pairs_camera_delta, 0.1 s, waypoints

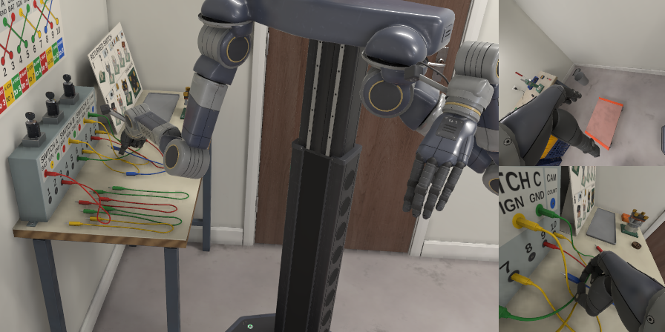R -416 -46 1739, -43 77 47, 7 -49 87, 0, tips 17 37 106, 19 51 108, 6 45 62, -10 43 56, -22 42 51. L 298 44 911, -5 86 50, 58 -38 72, 96, tips 15 12 123, 21 -106 124, 4 -106 125, -13 -107 122, -28 -104 102. Base. Camera 885, 5 -86 -50

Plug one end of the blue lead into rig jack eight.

R: position x=-42 y=-5 z=+5 rotation rx=+0.1 ry=+3.2 rz=+2.5 thumb thumb_x=+2 thumb_y=+11 thumb_z=-5 index index_x=+2 index_y=-9 index_z=-5 middle middle_x=+0 middle_y=-1 middle_z=+1 ring ring_x=+0 ring_y=-1 ring_z=+1 little little_x=+1 little_y=-1 little_z=+1 | L: position x=-1 y=+1 z=-1 rotation rx=+0.0 ry=+0.1 rz=-0.1 | base forward=+0 left=+0 turn_left=+0.0
